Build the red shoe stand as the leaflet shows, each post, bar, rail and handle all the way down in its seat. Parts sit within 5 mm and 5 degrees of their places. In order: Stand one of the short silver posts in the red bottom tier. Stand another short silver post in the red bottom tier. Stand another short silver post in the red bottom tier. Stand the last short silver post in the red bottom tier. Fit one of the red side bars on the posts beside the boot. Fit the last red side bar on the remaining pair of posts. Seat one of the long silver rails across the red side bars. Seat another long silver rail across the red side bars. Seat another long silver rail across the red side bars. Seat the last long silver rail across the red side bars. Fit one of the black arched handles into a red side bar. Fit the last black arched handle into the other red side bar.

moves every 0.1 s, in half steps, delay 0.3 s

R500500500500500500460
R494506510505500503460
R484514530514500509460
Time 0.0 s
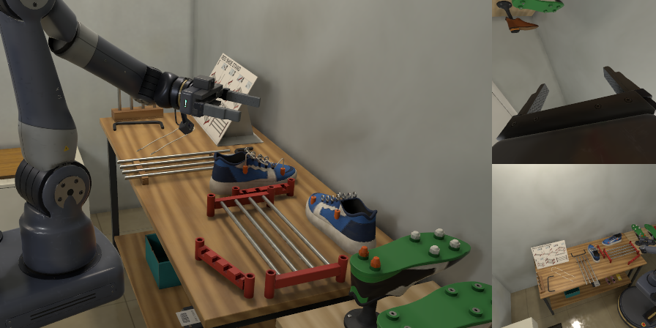C523 R505582516594507466534503594110e406526486

R472524556522502514460
R461534580530502519460
R452542598537502524460
R448546604541502526500
R446548608541504528500
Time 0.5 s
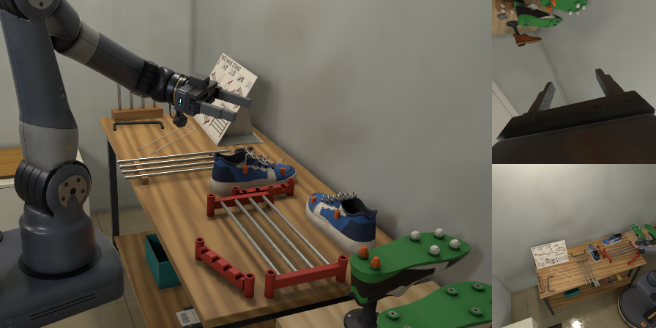C523 R500586525593519467534494594077e407525487

R444548611543504530500
R443546608541504528500
R442544610543504530500
R444544611543504530500
R443544613542506531500
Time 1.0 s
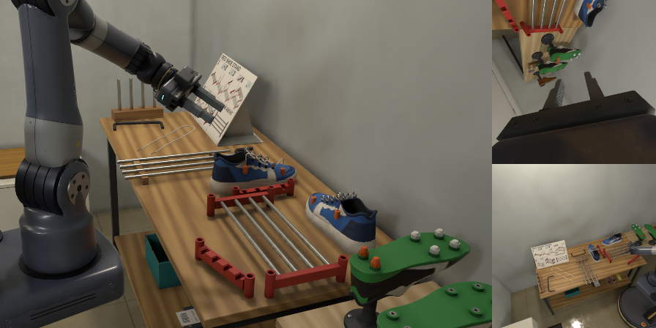C523 R485599554583551477542469585042e412525497

R442544610540508530500
R442542610540508530500
R441542612539508532500
R443542613538508534500
R442540615538510534500
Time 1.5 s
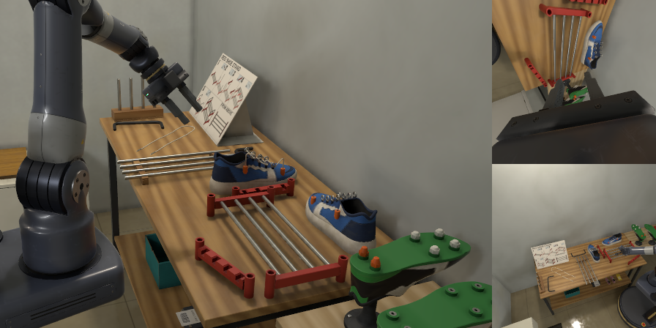C523 R469611584564576497558454568042e415527510

R441538612537512535500
R441538612537512535500
R440538613536512537500
R440538613533512538500
R441536612533514538500
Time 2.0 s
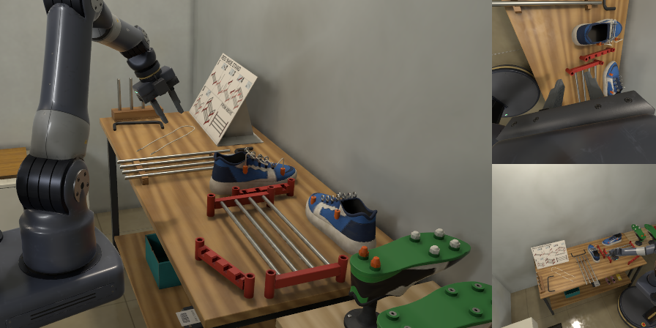C523 R452622615539590520578456545042e417532525

R442534610532514539500
R441534612531514541500
R444532607529514537500
R449528600528514534500
R459520580522512528500
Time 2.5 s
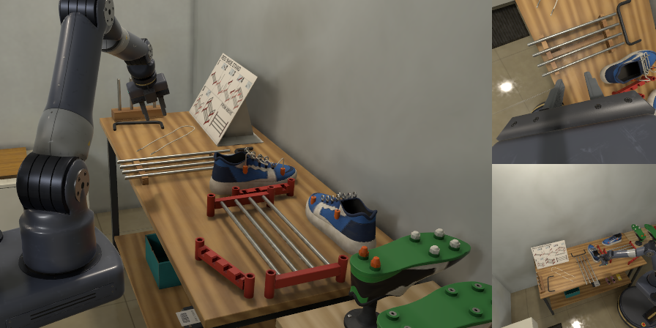C523 R435632645511590543594477524042e418541542

R473514558517508522500
R486508534510504514500
R497502512
hold
hold
